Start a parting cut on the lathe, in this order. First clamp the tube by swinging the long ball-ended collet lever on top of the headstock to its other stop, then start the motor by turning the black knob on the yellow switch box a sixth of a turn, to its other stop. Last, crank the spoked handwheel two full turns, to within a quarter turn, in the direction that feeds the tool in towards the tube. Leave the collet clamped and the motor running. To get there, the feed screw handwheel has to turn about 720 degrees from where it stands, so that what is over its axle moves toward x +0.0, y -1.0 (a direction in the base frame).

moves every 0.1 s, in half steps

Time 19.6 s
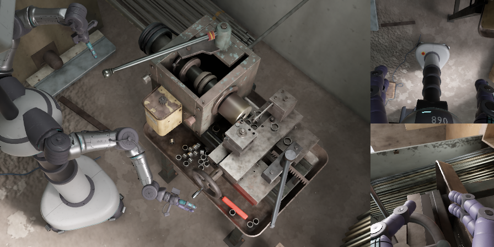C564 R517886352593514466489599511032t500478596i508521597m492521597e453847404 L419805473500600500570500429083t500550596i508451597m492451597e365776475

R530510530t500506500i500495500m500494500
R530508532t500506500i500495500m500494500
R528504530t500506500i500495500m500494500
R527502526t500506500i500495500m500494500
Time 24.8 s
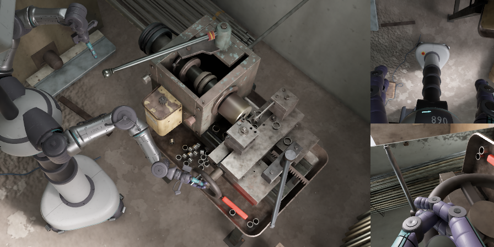C564 R528856362593514466489599511000t500516587i508490590m492488591e455822412 L419804473500600500570500429083t500550596i508451597m492451597e365776475

R547508452t500491506i500507505m500505504
R547528452t500489506i500509505m500507504
R542544457t500483507i500511505m500513504
R533552466t500484507
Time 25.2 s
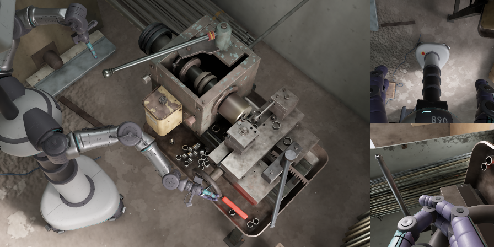C564 R537861353593514466489599511000t500510590i508494593m492492593e460828399 L419804473500600500570500429083t500550596i508451597m492451597e365776475

R521560476t500494505i500506502m500504502
R512570485t500499502m500501501
R500574500
R489572511
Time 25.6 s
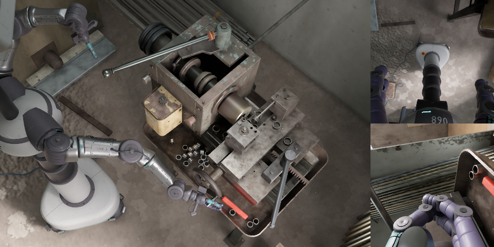C564 R541874349593515466489599512000t500506593i508497594m492495594e459842389 L419804473500600500570500429083t500550596i508451597m492451597e365776475

R477564521
R470556530
R463544540
R458532543e480516560
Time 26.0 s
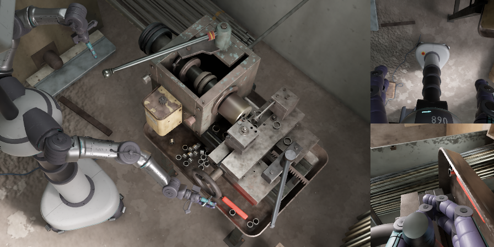C564 R535886355593514466489599511000t500506593i508497594m492495594e455849393 L419804473500600500570500429083t500550596i508451597m492451597e365776475

R458516541
R463502538
R472494529
R482494518
